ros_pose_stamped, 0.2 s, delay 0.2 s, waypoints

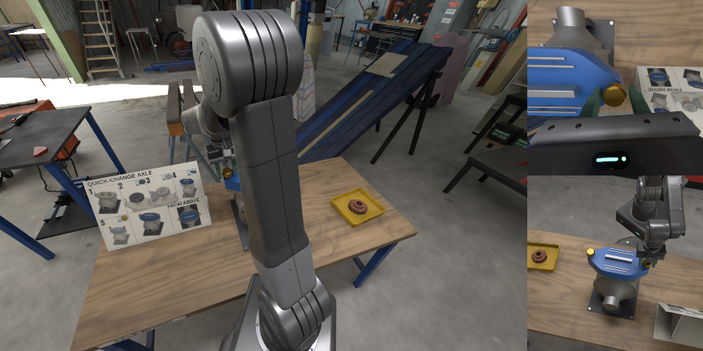R 409 297 310, 0 0 -100, -64 77 0, 46. Camera -88 24 793, 72 20 -67, 27 -96 0
pose: {position: {x: 0.4090, y: 0.2973, z: 0.3103}, orientation: {x: -0.340, y: 0.941, z: 0.001, w: 0.001}}
gripper: {position: 0.0459}

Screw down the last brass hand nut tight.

pose: {position: {x: 0.4083, y: 0.2971, z: 0.3110}, orientation: {x: -0.710, y: 0.704, z: 0.001, w: -0.001}}
